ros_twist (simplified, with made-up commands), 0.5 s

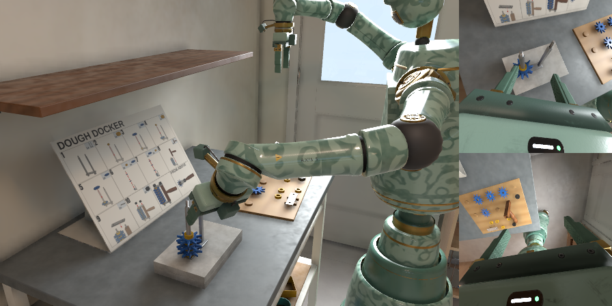R 495 -120 361, 0 0 -100, 0 -100 0, 110. L 479 588 145, 52 -37 -77, -59 -81 -1, 66. Base. Camera 179 1216 552, 34 -87 -36, -93 -36 -1

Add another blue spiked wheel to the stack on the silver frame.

right_twist: {linear: {x: 0.000, y: 0.000, z: 0.000}, angular: {x: 0.00, y: 0.00, z: 0.00}}
right_gripper: {position: 0.110}
left_twist: {linear: {x: -0.031, y: -0.228, z: -0.021}, angular: {x: 0.00, y: 0.01, z: -0.39}}
left_gripper: {position: 0.066}
cmd_vel: {linear: {x: 0.000, y: 0.000}, angular: {z: 0.000}}
